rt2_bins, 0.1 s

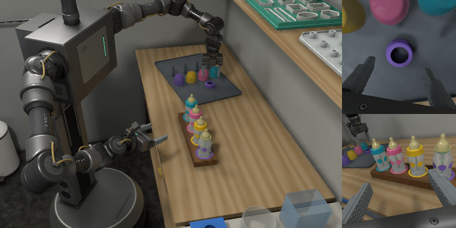R 440 -96 964, 44 87 -20, 89 -45 0, 88. L 499 564 883, 0 -1 -100, 94 33 0, 74. Base. Camera 854 -1061 1855, -27 75 -61, 94 35 1

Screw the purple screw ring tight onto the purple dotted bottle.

0 128 128 128 128 128 128 51 128 128 127 128 129 128 84 128 128 128
